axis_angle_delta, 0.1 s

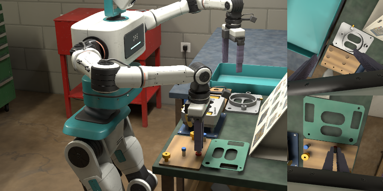R 484 -297 42, 0 0 -100, 4 -100 0, 10. L 483 261 148, 0 0 -100, 59 -81 0, 128. Base. Camera 826 -1628 794, -34 86 -38, 93 36 -4

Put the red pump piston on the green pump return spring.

right position: -0.2 0.3 1.6; gripper: 0.0
left position: 0.0 0.0 0.0
base: 0.0 0.0 0.0
